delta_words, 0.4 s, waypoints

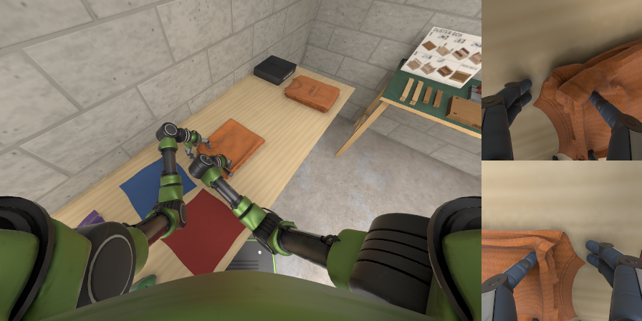R -89 739 381, 8 99 10, -60 13 -79, 72, tips 0 -44 145, 12 44 146, -12 46 146. L -223 735 521, 15 98 9, 86 -18 47, 87, tips 0 51 146, 12 -53 147, -12 -54 147. Base. Head 0 58. Camera 761, 0 85 53, 100 0 0

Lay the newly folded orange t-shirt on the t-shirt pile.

R left 3 down 1 near 5 tipaway 1 tipright 1 close 1t500500500i500497500m500495500 L left 5 down 3 near 3 tipaway 1 tipright 2 close 10t500497499i500507500m500508500 B500500500
